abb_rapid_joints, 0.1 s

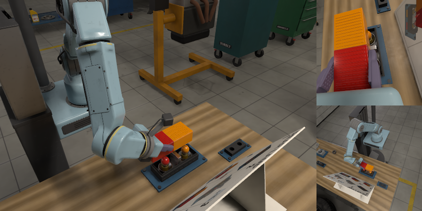R joints 99 44 -5 105 41 81 8, 105 -498 115, 82 -2 -57, -2 -100 0, 57. Torso joints 510. Base. Camera -209 -874 606, 49 65 -58, 80 -60 -1
MoveAbsJ [99.4,44.4,-5.0,105.4,40.7,81.3,7.8], vmax, fine, tool0;
g_MoveTo 57.3;
Set_torso [510.2];
Set_base [0.0,0.0,0.0];

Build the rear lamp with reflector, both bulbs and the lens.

MoveAbsJ [97.8,46.1,-4.7,103.6,41.9,80.5,8.6], vmax, fine, tool0;
g_MoveTo 47.9;
